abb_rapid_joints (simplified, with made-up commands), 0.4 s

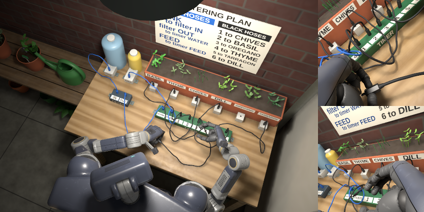R joints 66 28 -32 121 77 -94 39, 415 -199 1086, 7 86 -51, 100 -9 -2, 28, tips 15 25 124, 24 68 125, 6 68 125, -10 40 66, -22 39 60. L joints 38 41 -88 123 24 -83 48, 374 -2 923, -4 -15 -99, -91 42 -3, 2, tips 17 -34 106, 19 -57 107, 6 -44 63, -10 -41 57, -22 -41 52. Torso joints 587. Base. Camera -81 -150 2372, 40 12 -91, 26 -97 -2
T_ROB_R: MoveAbsJ [65.8,27.8,-31.8,120.7,76.9,-94.1,38.5], v10, fine, tool0;
T_ROB_R: g_MoveTo 28.4;
T_ROB_R: Set_thumb [15.1,24.8,124.2];
T_ROB_R: Set_index [23.6,68.1,125.4];
T_ROB_R: Set_middle [6.3,68.4,125.1];
T_ROB_R: Set_ring [-9.8,40.1,66.0];
T_ROB_R: Set_little [-21.7,38.9,59.9];
T_ROB_L: MoveAbsJ [38.1,41.3,-87.8,123.0,23.6,-83.3,47.8], v10, fine, tool0;
T_ROB_L: g_MoveTo 1.8;
T_ROB_L: Set_thumb [17.5,-33.8,106.5];
T_ROB_L: Set_index [18.6,-56.7,106.9];
T_ROB_L: Set_middle [6.4,-44.4,63.4];
T_ROB_L: Set_ring [-9.6,-41.2,56.8];
T_ROB_L: Set_little [-21.7,-41.1,51.6];
Set_torso [586.9];
Set_base [0.0,0.0,0.0];

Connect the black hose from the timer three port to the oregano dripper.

T_ROB_R: MoveAbsJ [64.8,26.6,-32.8,122.0,75.0,-93.1,39.3], v30, fine, tool0;
T_ROB_R: g_MoveTo 28.8;
T_ROB_R: Set_thumb [15.0,25.0,124.2];
T_ROB_R: Set_index [23.6,68.7,125.6];
T_ROB_R: Set_middle [6.3,68.2,124.4];
T_ROB_R: Set_ring [-9.4,40.2,66.1];
T_ROB_R: Set_little [-21.9,39.0,59.6];
T_ROB_L: MoveAbsJ [24.9,44.6,-70.3,120.8,31.6,-85.1,58.2], v300, fine, tool0;
T_ROB_L: g_MoveTo 0.2;
T_ROB_L: Set_thumb [18.5,-41.8,102.3];
T_ROB_L: Set_index [19.5,-51.1,104.3];
T_ROB_L: Set_middle [6.4,-44.6,62.6];
T_ROB_L: Set_ring [-10.6,-43.6,55.4];
T_ROB_L: Set_little [-21.5,-41.6,51.3];
Set_torso [586.0];
Set_base [-0.2,0.0,0.0];
